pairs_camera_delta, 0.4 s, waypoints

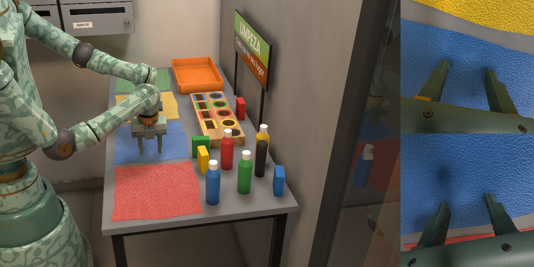R -166 54 1331, -1 80 60, 98 -9 15, 49. L -194 -32 1471, -2 78 63, 98 -9 15, 49. Base. Camera 763, 0 -85 -52

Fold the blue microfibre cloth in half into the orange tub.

R: position x=+0 y=+8 z=+4 rotation rx=+0.0 ry=+0.2 rz=-0.1 | L: position x=-1 y=+6 z=+5 rotation rx=+0.0 ry=+0.0 rz=-0.1
